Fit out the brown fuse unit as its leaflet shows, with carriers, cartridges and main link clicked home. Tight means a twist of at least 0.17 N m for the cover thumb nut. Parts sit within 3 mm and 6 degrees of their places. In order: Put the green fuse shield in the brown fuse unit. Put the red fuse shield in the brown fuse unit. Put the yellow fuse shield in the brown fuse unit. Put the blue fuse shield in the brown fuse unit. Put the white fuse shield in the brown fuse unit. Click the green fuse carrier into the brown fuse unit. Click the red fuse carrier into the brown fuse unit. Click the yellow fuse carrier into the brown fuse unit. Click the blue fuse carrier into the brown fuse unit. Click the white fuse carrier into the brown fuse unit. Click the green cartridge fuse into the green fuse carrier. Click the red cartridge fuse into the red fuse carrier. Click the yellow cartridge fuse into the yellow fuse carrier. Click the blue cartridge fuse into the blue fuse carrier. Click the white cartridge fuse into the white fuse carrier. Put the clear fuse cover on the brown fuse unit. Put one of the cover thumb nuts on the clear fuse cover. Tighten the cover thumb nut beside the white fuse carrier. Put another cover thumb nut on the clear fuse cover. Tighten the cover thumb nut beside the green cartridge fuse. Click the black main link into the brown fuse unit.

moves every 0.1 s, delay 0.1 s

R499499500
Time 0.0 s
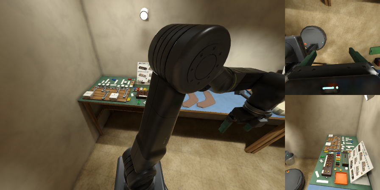C537 R604598312500600500600500505110e517511296

B502501499
B507504498
B514509497
B521514495
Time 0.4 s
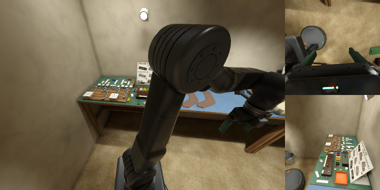C537 R604597312500600500600500505110e517511296

B528518492
B534522490
B540525489
B545529488
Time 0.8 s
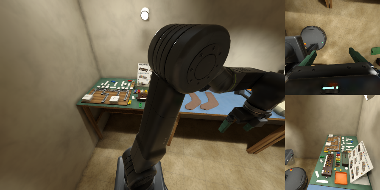C537 R604597312500600500600500505110e517511296

B549532487
B553534486
B556535485
B559537484
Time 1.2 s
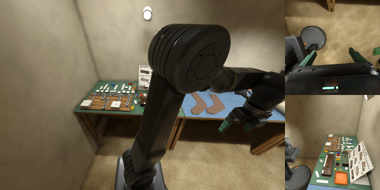C537 R604597312500600500600500505110e517511296

R499500501 B560538484
B561539484
B561538484
B560538484
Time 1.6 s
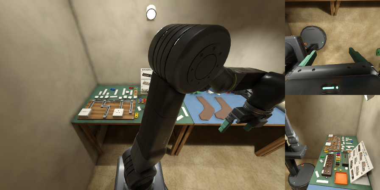C537 R604597312500600500600500505110e517511296

B558536484
B555535485
B552533486
B548530487
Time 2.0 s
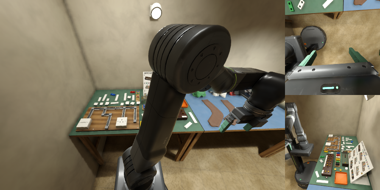C537 R604598312500600500600500505110e518511296

B543527488
B537524490
B531520492
B525516493
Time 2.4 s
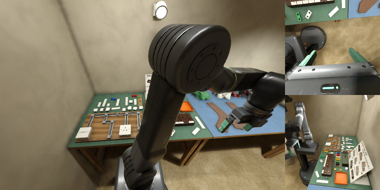C537 R604597312500600500600500505110e518511295

B519512495
B512508497
hold
hold
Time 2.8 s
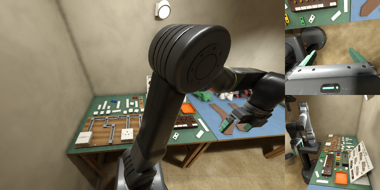C537 R604597312500600500600500505110e518511295

hold
R496496501500501500460 B501500500
R491494504500503500460
R481504510500511500460
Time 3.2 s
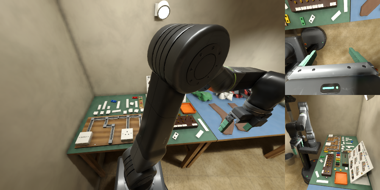C537 R603596313500600500600500503110e516511295

R472517514500519500500
R464526518500525500478
R460530520500529500500
R459532521500530500500
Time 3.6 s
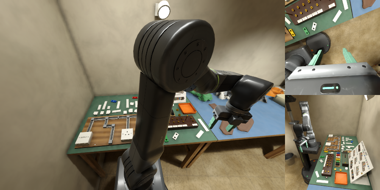C537 R589606320500600500595500469069e509510295

R458532521500530500500
R458532520501530500500
R458532520501530500500
R459532521500531500500
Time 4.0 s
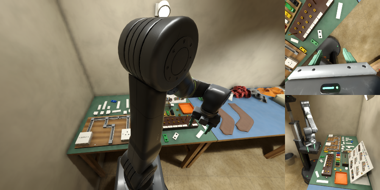C537 R572620329500600500573500431069e504509294

R459532521500531500500
R459532521501530500500
R459532520501530500500
R461534519501530501500
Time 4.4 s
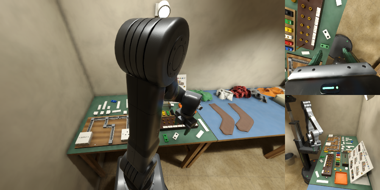C537 R555634338501600500536499407069e504509299

R466537518501528501500
R476540513500518500500
R486539507500508500500
R494531503
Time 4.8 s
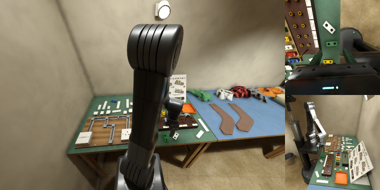C537 R544651344501600499509499400069e509513313

R498520501
R500510500
R500504500
hold
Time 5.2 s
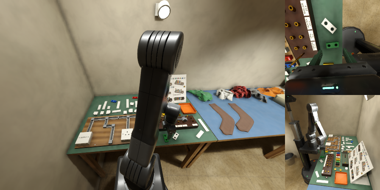C537 R544657344500600500508500400069e512515319

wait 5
R499500499
hold
hold
hold
R499508499500499500500
R500518499
